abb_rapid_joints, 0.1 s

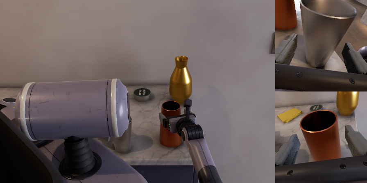R joints 61 1 -57 76 -127 35 -2, 573 159 158, 49 84 -26, 86 -50 0, 94. L joints 35 86 -55 95 -12 63 -106, 400 330 84, 24 -94 -25, -97 -25 -1, 94. Torso joints 389. Camera -190 -508 857, 57 65 -50, 74 -67 -4
T_ROB_R: MoveAbsJ [61.1,1.4,-56.5,76.0,-126.6,34.9,-1.8], vmax, fine, tool0;
T_ROB_R: g_MoveTo 94.0;
T_ROB_L: MoveAbsJ [35.2,86.3,-55.4,95.4,-12.1,63.3,-105.7], vmax, fine, tool0;
T_ROB_L: g_MoveTo 93.8;
Set_torso [389.0];

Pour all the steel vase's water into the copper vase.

T_ROB_R: MoveAbsJ [63.0,-3.3,-57.5,67.3,-123.9,31.6,-5.9], vmax, fine, tool0;
T_ROB_L: MoveAbsJ [35.3,83.9,-55.3,98.0,-14.3,58.8,-104.1], vmax, fine, tool0;
